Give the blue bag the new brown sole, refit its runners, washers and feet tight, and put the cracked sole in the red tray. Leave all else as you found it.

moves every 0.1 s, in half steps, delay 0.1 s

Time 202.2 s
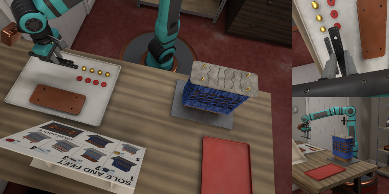C566 R417676367501600500475500403019

R464622512
R477610509
R488590505
R497562503
R501536502
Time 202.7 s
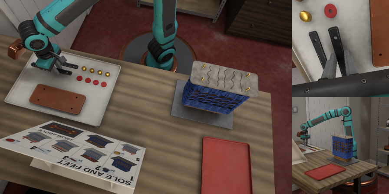C566 R409700369501600500475500403019

R502516500
hold
hold
hold
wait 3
R504496501
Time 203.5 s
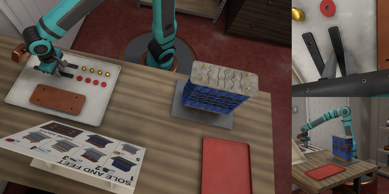C566 R409705369500600500475500403019

hold
hold
hold
R501498502500500502516
hold
hold
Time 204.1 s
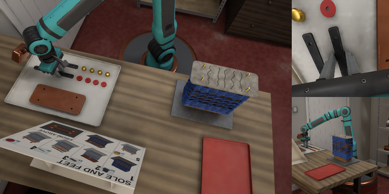C566 R410705369500600500475500403034

hold
R502492500
R502464500
R502436500
R501438502
hold
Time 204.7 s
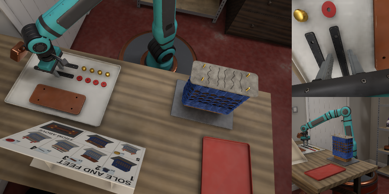C566 R409701369500600500475500403035

hold
hold
hold
R506466501500500500540
R513432499500500500540
